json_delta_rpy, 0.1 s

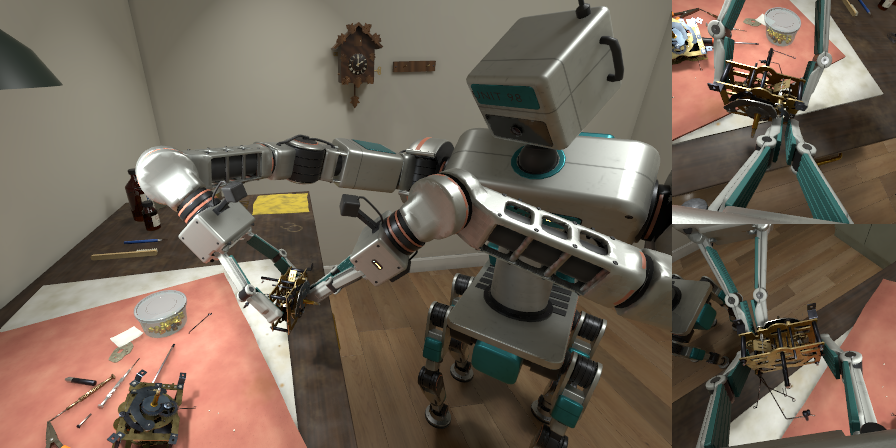R 763 -254 129, -25 64 -72, 93 37 1, 87. L 714 -222 117, 24 -69 -69, -93 -37 5, 6. Camera 1085 111 468, -72 -56 -41, -61 79 -2

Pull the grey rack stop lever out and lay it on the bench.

{"right": {"grip": 0.54}, "left": {"position": {"x": -0.5, "y": 2.0, "z": 0.0}, "grip": 0.00}}
